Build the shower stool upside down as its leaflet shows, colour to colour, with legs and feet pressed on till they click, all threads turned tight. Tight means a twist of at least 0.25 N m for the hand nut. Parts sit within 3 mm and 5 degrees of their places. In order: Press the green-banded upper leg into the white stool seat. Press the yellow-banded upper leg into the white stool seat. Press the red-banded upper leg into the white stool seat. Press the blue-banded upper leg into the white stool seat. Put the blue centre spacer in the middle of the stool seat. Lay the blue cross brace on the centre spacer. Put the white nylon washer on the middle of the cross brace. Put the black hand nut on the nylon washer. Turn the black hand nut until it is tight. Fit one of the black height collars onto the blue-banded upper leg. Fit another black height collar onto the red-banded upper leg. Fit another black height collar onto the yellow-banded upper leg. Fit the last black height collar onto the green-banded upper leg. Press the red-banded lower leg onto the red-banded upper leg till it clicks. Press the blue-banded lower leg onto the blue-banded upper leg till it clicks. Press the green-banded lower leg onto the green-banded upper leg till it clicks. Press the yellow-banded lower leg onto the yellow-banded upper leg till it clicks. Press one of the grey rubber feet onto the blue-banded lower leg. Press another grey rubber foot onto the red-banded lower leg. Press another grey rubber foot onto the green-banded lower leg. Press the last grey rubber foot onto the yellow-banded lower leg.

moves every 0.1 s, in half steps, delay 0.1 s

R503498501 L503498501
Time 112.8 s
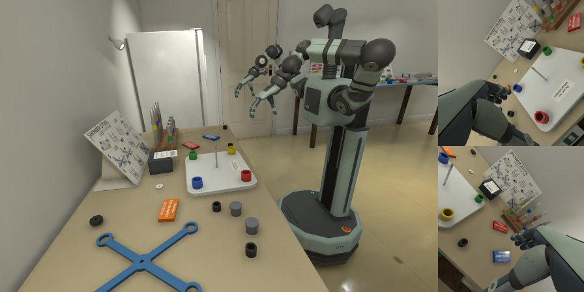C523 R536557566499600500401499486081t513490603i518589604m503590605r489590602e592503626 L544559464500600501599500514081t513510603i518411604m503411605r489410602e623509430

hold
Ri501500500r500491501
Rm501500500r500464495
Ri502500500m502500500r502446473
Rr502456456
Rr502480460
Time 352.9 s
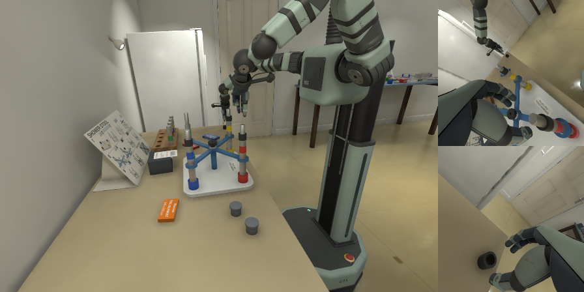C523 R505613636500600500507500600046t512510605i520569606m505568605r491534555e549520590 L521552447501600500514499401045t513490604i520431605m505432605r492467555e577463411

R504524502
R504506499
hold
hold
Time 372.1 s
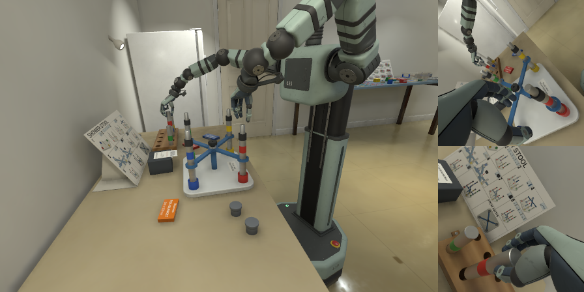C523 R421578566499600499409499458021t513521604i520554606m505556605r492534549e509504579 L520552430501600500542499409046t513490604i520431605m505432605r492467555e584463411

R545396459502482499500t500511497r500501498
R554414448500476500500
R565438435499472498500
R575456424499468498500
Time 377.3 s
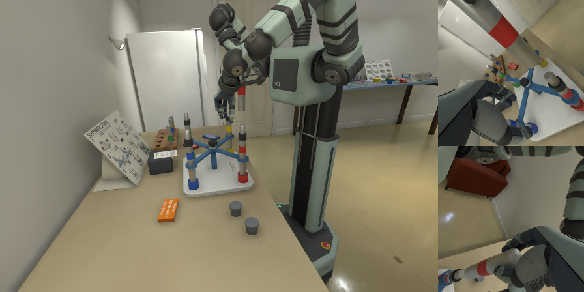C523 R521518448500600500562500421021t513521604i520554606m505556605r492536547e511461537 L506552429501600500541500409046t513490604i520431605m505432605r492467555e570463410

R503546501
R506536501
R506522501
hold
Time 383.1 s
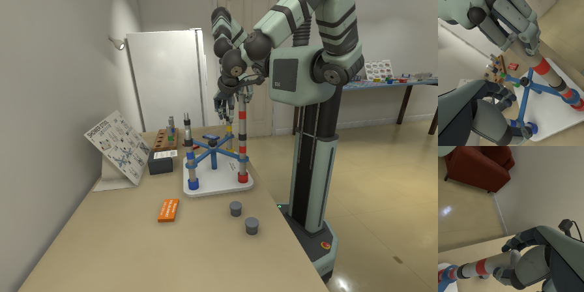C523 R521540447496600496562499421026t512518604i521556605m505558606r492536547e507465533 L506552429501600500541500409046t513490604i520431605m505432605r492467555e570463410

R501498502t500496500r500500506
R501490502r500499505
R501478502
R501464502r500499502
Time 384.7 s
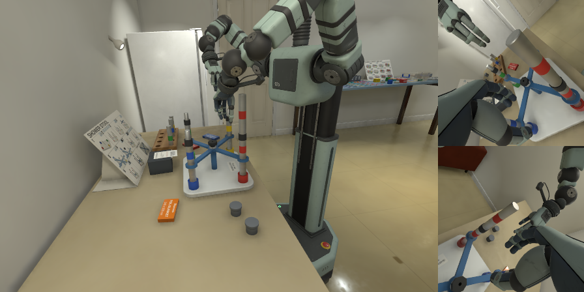C523 R497535480497600497529498404042t512512604i520567605m505567605r492534555e510469569 L506552429501600500541500409046t513490604i520431605m505432605r492467555e570463410

R435532591503530501500
R437534590502530499500
R437534587502528499500
R437534587503528501500e504560553
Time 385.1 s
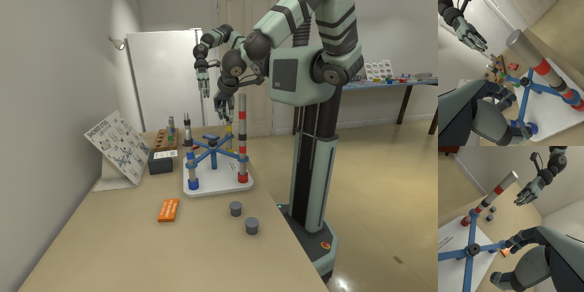C523 R483543499497600498508498400042t512512604i520567605m505567605r492534555e513477584 L506552429501600500541499409046t513490604i520431605m505432605r492467555e570463410

R436532588503528501500e498578552
R436534588500528500500e498588547
R436534588500528500500e500580536
R437534587503530501500e503566527
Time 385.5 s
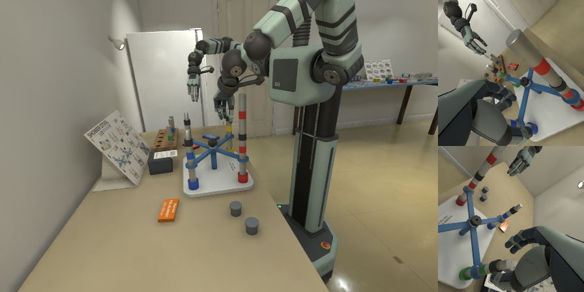C523 R469550517497600498488498401042t512512604i520567605m505567605r492534555e514493595 L506552429501600500541499409046t513490604i520431605m505432605r492467555e570463410

R437534587503530501500e505550518
R437532587502528499500e503536512
R436532588502528499500e504520509
R437532587502528499500
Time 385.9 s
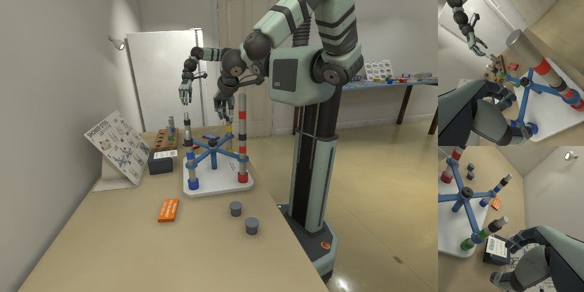C523 R455558535498600499468498405042t512512604i520567605m505567605r492534555e515505600 L506552429501600500541499409046t513490604i520431605m505432605r492467555e570463410

R437532587501530502500
R437532587501530502500
R437534587503530501500
R436532585502528499500
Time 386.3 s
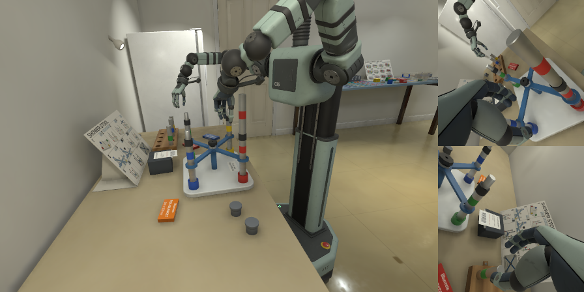C523 R442565553499600499449499414042t512512604i520567605m505567605r492534555e515507600 L506552429501600500541499409046t513490604i520431605m505432605r492467555e570463410

R438532584500528500500
R436532585501528502500
R439534586501528502500
R444540578500526500500
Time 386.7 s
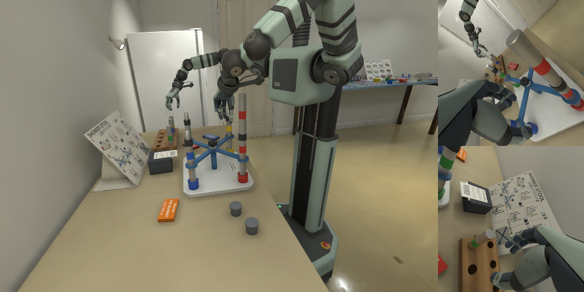C523 R428572572500600500432500426042t512512604i520567605m505567605r492534555e509505595 L506552429501600500541499409046t513490604i520431605m505432605r492467555e570463410

R450546566500524500500
R468550543
R490546518501506502500
R501528504
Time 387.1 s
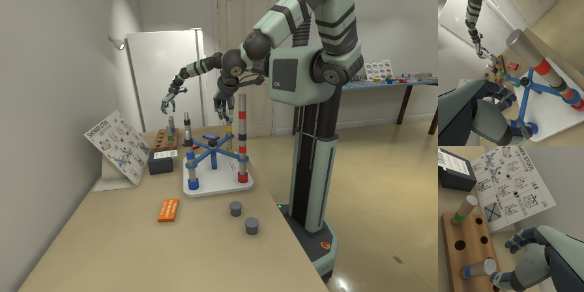C523 R417582586501600500422500438042t512512604i520567605m505567605r492534555e501511587 L505552429501600500541499409046t513490604i520431605m505432605r492467555e570463410

hold
hold
hold
hold
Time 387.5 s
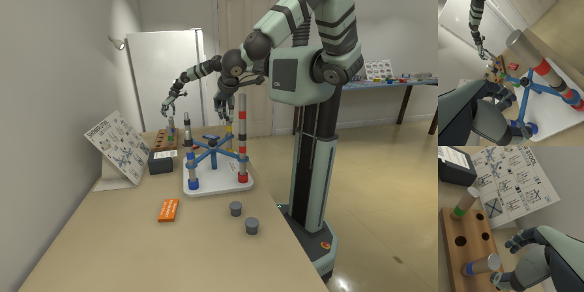C523 R417586587500600500421500438042t512512604i520567605m505567605r492534555e500514586 L506552429501600500541499409046t513490604i520431605m505432605r492467555e570463410

hold
R505498497
R507496496
hold
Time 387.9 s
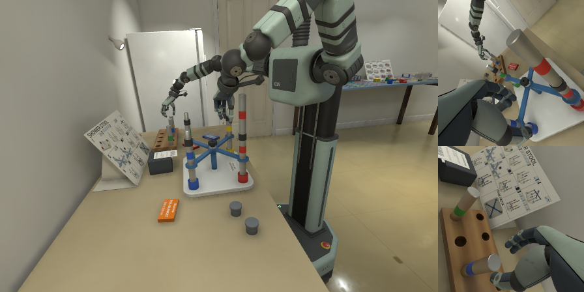C523 R417586586500600500421500438042t512512604i520567605m505567605r492534555e500514586 L506552429501600500541499409046t513490604i520431605m505432605r492467555e570463410

hold
hold
R502514499500502500500
R501532497
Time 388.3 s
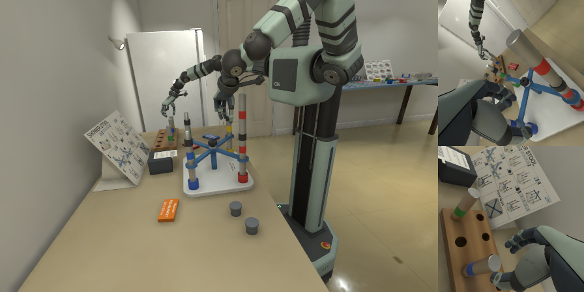C523 R417586586500600500421500438042t512512604i520567605m505567605r492534555e500514587 L506552429501600500541499409046t513490604i520431605m505432605r492467555e570463410

R502544496
R503544498
R503538498
R503528498t500502500i500498500m500499500
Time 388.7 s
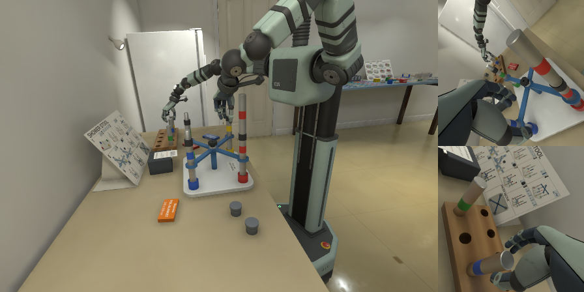C523 R416595586500600500421500439042t512512604i520567605m505567605r492534555e499519585 L505552429501600500541499409046t513490604i520431605m505432605r492467555e570463410

R506514498t500505500i500495500m500495500
R506504498500498500500t500509500i500491500m500492500
Rt500511500i500489500m500490500
R503496498t500511500m500489500
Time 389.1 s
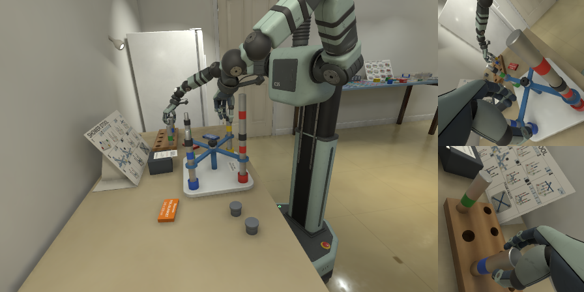C523 R416598586500600500421500438030t512518604i520560606m505561605r492534555e498523584 L506552429501600500541499409046t513490604i520431605m505432605r492467555e570463410

Rt500506500i500494500m500495500
Rt500501499i500498499m500500499
Rt501506498i499496498m500499498r500500499
Rt501510497i499495498m500496498r500500497
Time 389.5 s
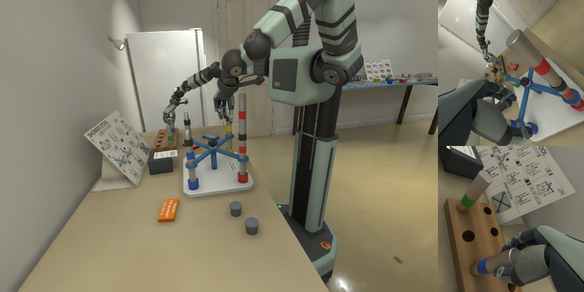C523 R416598586500600500421500438023t512520605i520555606m505557605r492534555e498523583 L506552429501600500541499409046t513490604i520431605m505432605r492467555e570463410

Rt501511497
Ri499494499m500495499
R503488498r500500498
R504476499500502500500t501510498r500500498
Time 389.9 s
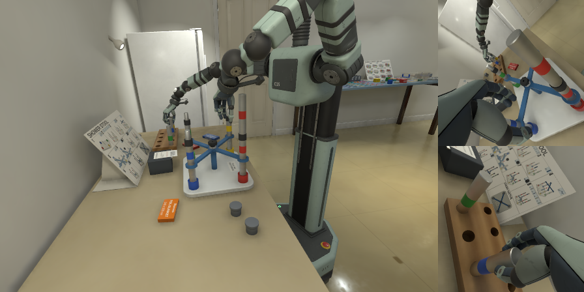C523 R416598586500600500421500438022t512522604i520555605m505557605r492534552e498523583 L506552429501600500541499409046t513490604i520431605m505432605r492467555e570463410

R504452499r500500498
R503432498
R504422492r500500498
R510424482500498500500
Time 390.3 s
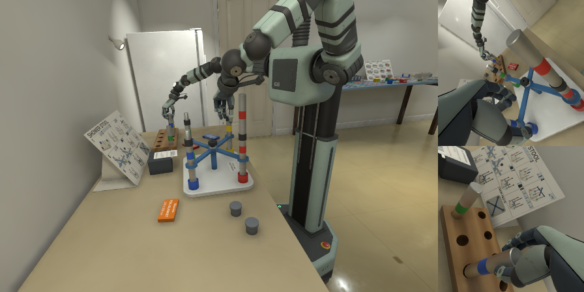C523 R416588586500600500421500439022t512522604i520555606m505556605r492534550e499516586 L506552429501600500541499409046t513490604i520431605m505432605r492467555e570463410

R519420459500494500500
R526418437500490500500r500501498
R529414421500488500500e522458515
R531416417500486500500e518464510
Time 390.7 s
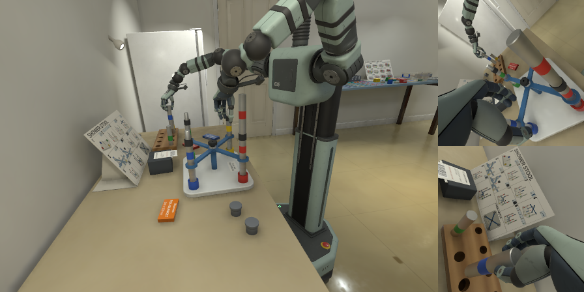C523 R420573576500600500424500435022t512522604i520555606m505556605r492535548e504505589 L506552429501600500541499409046t513490604i520431605m505432605r492467555e570463410

R535420415500486500500
R534424413500486500500r500501500
R535428408499486498500
R535436405499486498500
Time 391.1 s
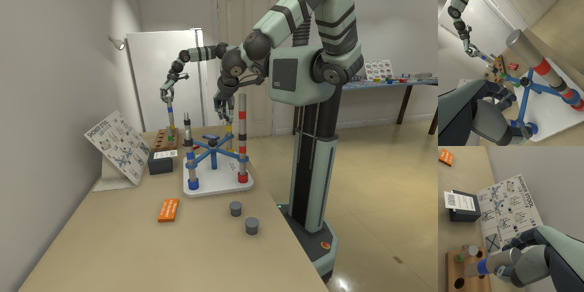C523 R426557559500600500431500428022t512522604i520555606m505557605r492536547e508498591 L506552429501600500541499409046t513490604i520431605m505432605r492467555e570463410

R537442399500486500500
R538446398500486500500
R538448398500484500500
R537450399499484498500
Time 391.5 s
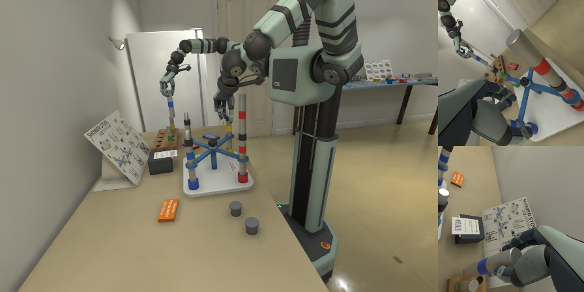C523 R433545538500600500438500421022t512522604i520555606m505557605r492536547e508491589 L506552429501600500541499409046t513490604i520431605m505432605r492467555e570463410

R537450399499484498500e485472462
R538452398500484500500e485470459
R540454397500484500500e486468454
R540454394500484500500
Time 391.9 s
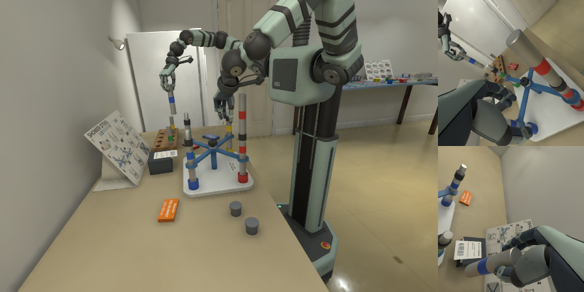C523 R440535517500600500448500415022t512522604i520555606m505557605r492536547e506484581 L505552429501600500541499409046t513490604i520431605m505432605r492467555e570463410

R540462394499484498500
R541466391498484501500
R540476394498484501500
R541480391500484500500
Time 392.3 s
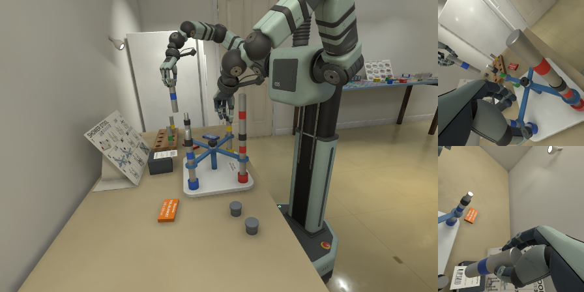C523 R448528495500600500458500409022t512522604i520555606m505557605r492536547e504477570 L506552429501600500541499409046t513490604i520431605m505432605r492467555e570463410

R541482391499484498500
R542482389498482501500
R541484391498482501500
R541484391500484500500
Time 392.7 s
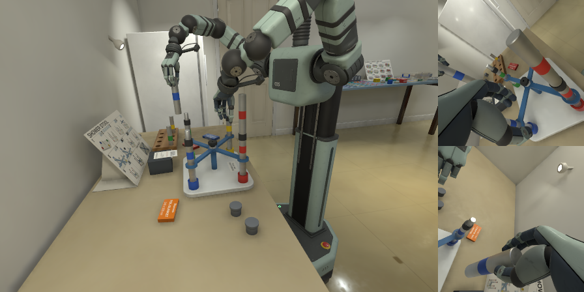C523 R456525472500600500469500405022t512522604i520555606m505556605r492536547e502472555 L506552429501600500541499409046t513490604i520431605m505432605r492467555e570463410

R542484389499484498500e492500407
R543486390498482501500
R540494397498484501500
R537504406498486501500
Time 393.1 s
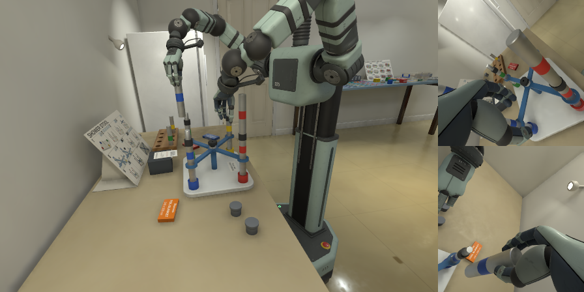C523 R464522449500600500481500402022t512522604i520555606m505557605r492536547e501471537 L506552429501600500541499409046t513490604i520431605m505432605r492467555e570463410

R526522437500490500500
R513536472
R504528495
hold
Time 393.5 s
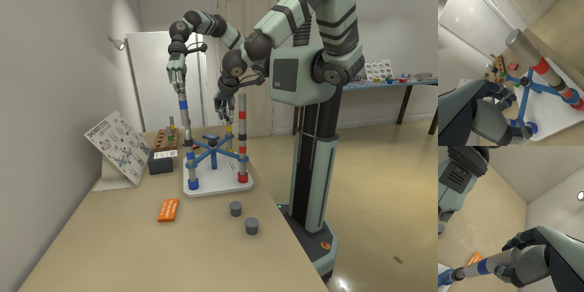C523 R469527438500600501487501401022t512522604i520555606m505557605r492536547e501473525 L506552429501600500541500409046t513490604i520431605m505432605r492467555e570463410

hold
hold
hold
hold
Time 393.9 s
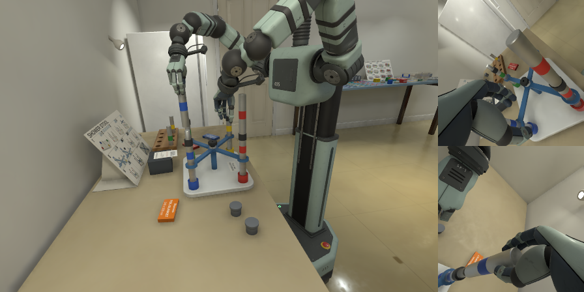C523 R469527438500600500487501401022t512522604i520555606m505557605r492536547e501474525 L506552429501600500541500409046t513490604i520431605m505432605r492467555e570463410

R501500504
hold
R501500504
hold
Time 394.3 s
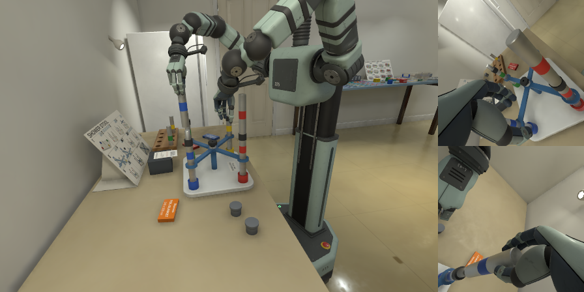C523 R468528438500600500487500401022t512522604i520555606m505557605r492536547e501474526 L506552429501600500541500409046t513490604i520431605m505432605r492467555e570463410

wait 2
R504500502
R505504504
R505508504
R507510503
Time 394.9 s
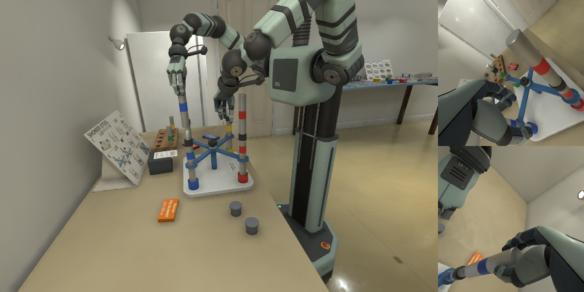C523 R468528438500600500487500401022t512522604i520555606m505557605r492536547e500474526 L506552429501600500541500409046t513490604i520431605m505432605r492467555e570463410

R506508501
R504508502
R504508502
R504510502
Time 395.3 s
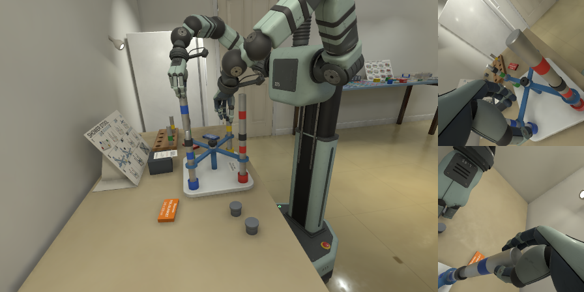C523 R469531438500600500487500401022t512522604i520555606m505557605r492536547e500474526 L506552429501600500541500409046t513490604i520431605m505432605r492467555e570463410

R502510503
R502510503
R501506502
hold
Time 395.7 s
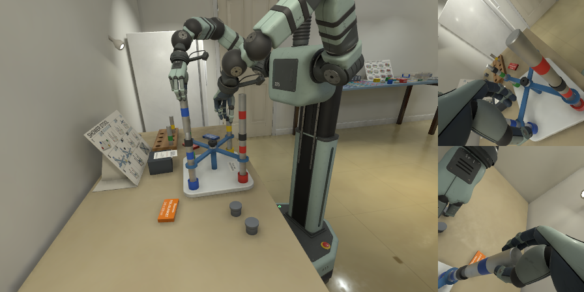C523 R469533439500600501487501401022t512522604i520555606m505557605r492536547e499475527 L506552429501600500541500409046t513490604i520431605m505432605r492467555e570463410

R501500502
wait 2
R504512502498500501500t501518495i499490497m500492497
R505524504t502527490i498486495m500487495
R506532506t502527489i498485495m500487494
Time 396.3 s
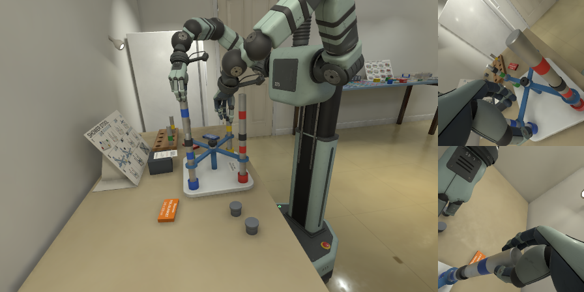C523 R469534438500600500487500401021t512522604i520555606m505556605r492536547e499476527 L506552429501600500541500409046t513490604i520431605m505432605r492467555e570463410

R503530505498500501500t503528489i498484495m499485494
R504526502
R504520502
R504522502
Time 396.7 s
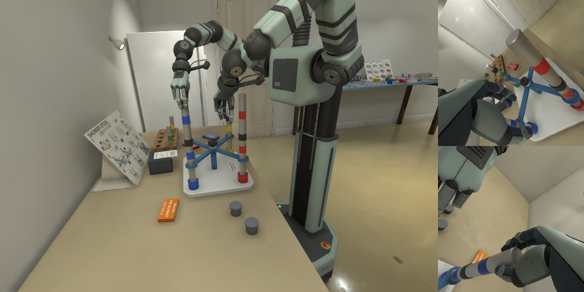C523 R469540439499600499487499401019t512523604i521554605m505556605r492536547e497478528 L506552429501600500541500409046t513490604i520431605m505432605r492467555e570463410

R502528503
R501528504e489522498
R501524504e490518499
R499516503e496510498
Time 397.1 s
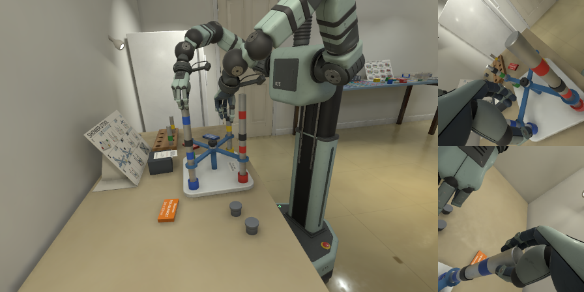C523 R470541439498600498487498401019t511523604i521553605m504556605r492536547e496479528 L506552429501600500541500409046t513490604i520431605m505432605r492467555e570463410

R501506504
R502500503
R502496503
R504494502
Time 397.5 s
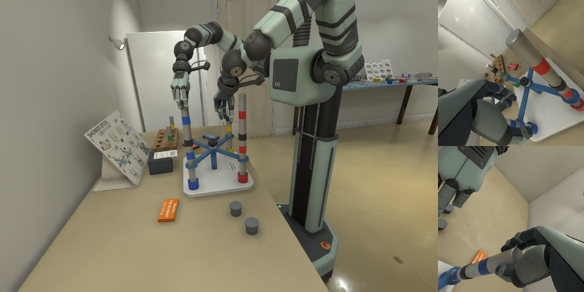C523 R469541439499600499487499401019t511523604i521553605m504556605r492536547e496479528 L506552429501600500541500409046t513490604i520431605m505432605r492467555e570463410

hold
hold
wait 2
Rt503522493i497489496m500489496
R501496502498498501500t501508498i499496499m500496499
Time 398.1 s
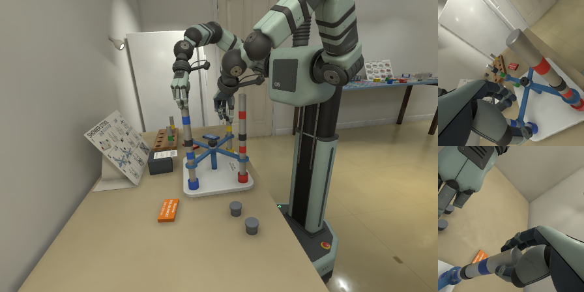C523 R470540439499600499487499401019t511523604i521553606m504556605r492536547e497479528 L506552429501600500541500409046t513490604i520431605m505432605r492467555e570463410

Rt500499500i500501500m500501500
hold
Ri500501500
Rt500500499m500501500
Rt500498500i500503500m500503500
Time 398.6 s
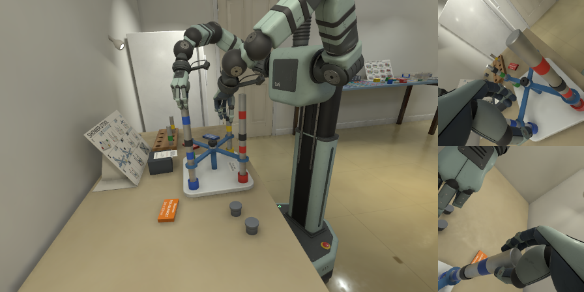C523 R469540439499600499488499401024t511520604i521555606m504558605r492536547e496479528 L506552429501600500541500409046t513490604i520431605m505432605r492467555e570463410

Rt501494500i500509500m500507500r500499502
Rt501491500i499511499m501509499r500499504
R504498502t501493500m501507499r500499504
R504490502m501503500r500499505
